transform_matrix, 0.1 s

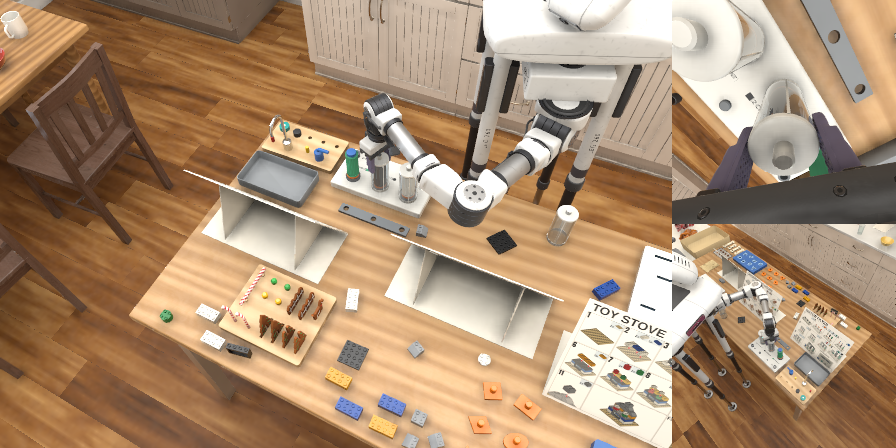R 258 -468 983, 0 0 -100, 76 -66 0, 56. Base. Camera 1329 -351 2249, -55 -14 -82, -14 99 -8
matrix: 0.655 0.755 -0.001 0.258 0.755 -0.655 -0.003 -0.468 -0.003 0.001 -1.000 0.983; gripper: 0.056
base: 0.000 0.000 0.000

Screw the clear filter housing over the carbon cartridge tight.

matrix: 0.649 0.761 0.007 0.258 0.761 -0.649 0.001 -0.468 0.005 0.005 -1.000 0.984; gripper: 0.066
